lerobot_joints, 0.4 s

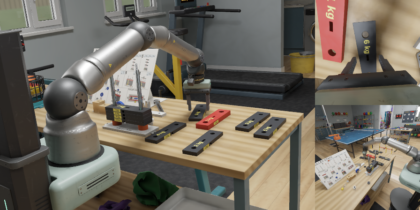R joints -6 66 -8 52 10 59 -24, 753 38 810, 7 2 -100, -37 93 0, 68. Torso joints 498. Base. Camera -554 -801 1294, 74 61 -28, 61 -79 -9
{"j1.pos": -6.2, "j2.pos": 66.4, "j3.pos": -8.2, "j4.pos": 51.6, "j5.pos": 10.1, "j6.pos": 58.7, "j7.pos": -23.9, "grip.pos": 62, "t1.pos": 497.6, "forward.pos": 0.0, "left.pos": 0.0, "turn_left.pos": 0.0}

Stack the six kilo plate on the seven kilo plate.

{"j1.pos": -6.1, "j2.pos": 67.7, "j3.pos": -8.0, "j4.pos": 51.5, "j5.pos": 10.1, "j6.pos": 57.5, "j7.pos": -23.9, "grip.pos": 25, "t1.pos": 497.6, "forward.pos": 0.0, "left.pos": 0.0, "turn_left.pos": 0.0}
